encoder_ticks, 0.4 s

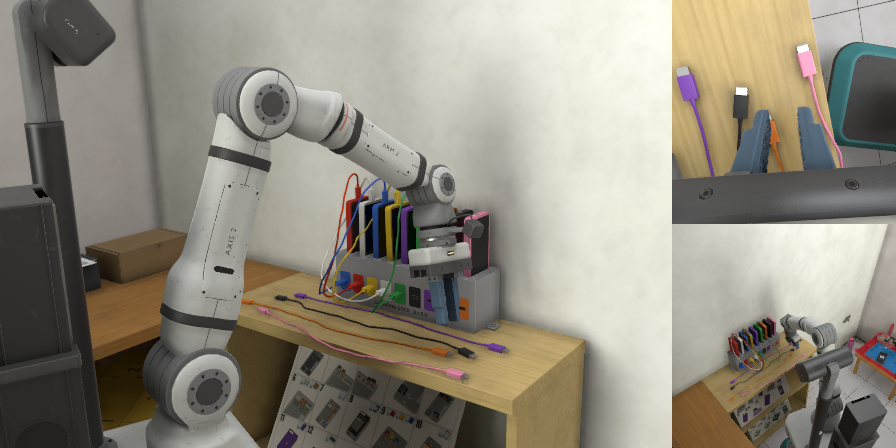R joints -7 13 109 -18 63 92, 510 -6 85, -4 -28 -96, -97 -22 10, 22. Torso joints 316. Camera -184 -921 532, 45 86 -24, 88 -47 -4
1971,2202,3288,1849,2765,3095,22,316

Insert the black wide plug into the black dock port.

1972,2267,3251,1840,2706,3248,22,316
